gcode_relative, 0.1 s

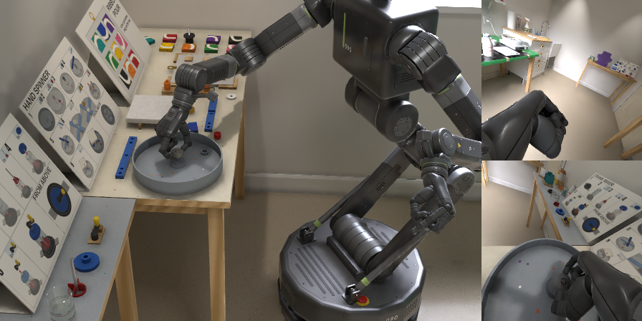R 620 -34 51, -6 15 -99, 92 38 0, 17, tips 17 25 106, 17 69 107, 6 45 63, -10 42 56, -22 42 51. L 290 608 164, 80 19 -57, 23 -97 0, 0, tips 21 -44 81, 17 -48 124, 6 -44 74, -10 -41 66, -22 -39 60. Base. Camera 1117 1516 1162, -33 -75 -57, -91 41 0

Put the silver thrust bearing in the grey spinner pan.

T1 G91 G1 X-0.2 Y0.1 Z-2.4 A0.0 B0.0 C0.0 S1.5
